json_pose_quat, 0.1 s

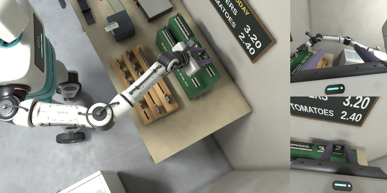R 794 -68 260, 74 28 -61, 35 -94 0, 44. L 336 80 516, 30 -93 -20, -87 -36 35, 128. Base. Camera 460 -500 1312, 5 26 -96, 99 -13 2
{"right": {"position": [0.794, -0.068, 0.260], "rotation": [0.078, -0.883, -0.161, -0.434], "gripper": 0.044}, "left": {"position": [0.336, 0.080, 0.516], "rotation": [0.459, 0.697, -0.334, 0.438], "gripper": 0.128}, "base": [0.000, 0.000, 0.000]}

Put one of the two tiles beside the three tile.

{"right": {"position": [0.794, -0.068, 0.256], "rotation": [0.078, -0.883, -0.162, -0.434], "gripper": 0.033}}
